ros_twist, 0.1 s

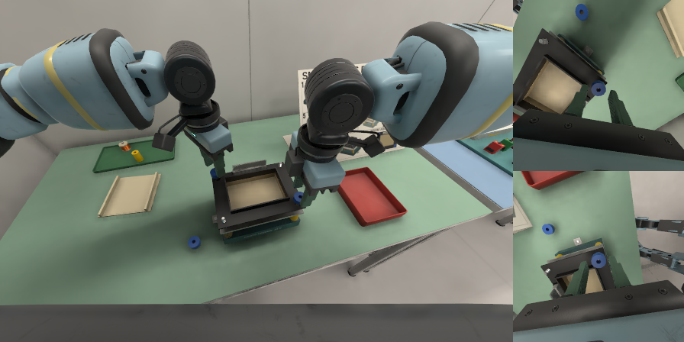R 397 -97 1023, 1 0 -100, -98 -18 -1, 38. L 471 100 1024, 2 0 -100, 73 68 1, 38. Base. Head 0 49. Camera 180 0 1336, 66 0 -75, 0 -100 0

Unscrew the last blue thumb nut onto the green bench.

right_twist: {linear: {x: 0.007, y: -0.005, z: -0.036}, angular: {x: 0.09, y: 0.00, z: 0.00}}
right_gripper: {position: 0.032}
left_twist: {linear: {x: 0.003, y: -0.003, z: -0.042}, angular: {x: 0.00, y: 0.00, z: 0.00}}
left_gripper: {position: 0.032}
cmd_vel: {linear: {x: 0.000, y: 0.000}, angular: {z: 0.00}}
head: {pan: 0.00, tilt: 0.00}
